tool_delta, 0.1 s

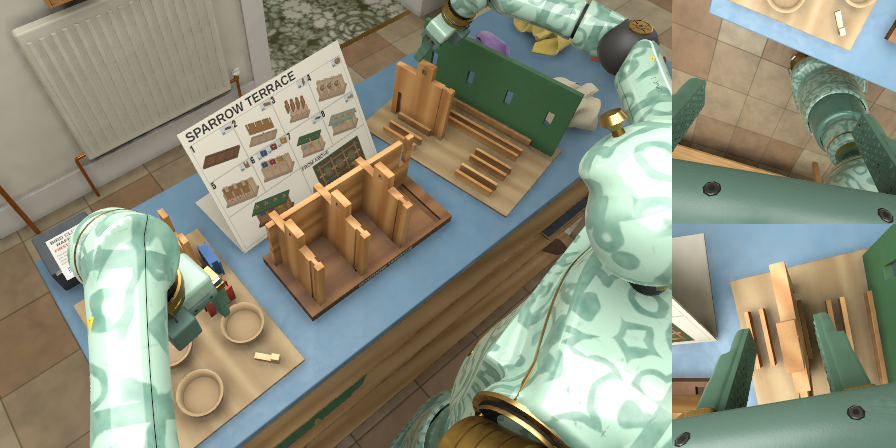R 204 766 979, -32 91 28, 66 0 75, 44. L -185 603 229, 0 100 0, 67 0 74, 110. Base. Camera 1005, 0 83 55, 100 0 0

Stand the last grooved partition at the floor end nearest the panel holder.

R498500504 L500500500 B500500500
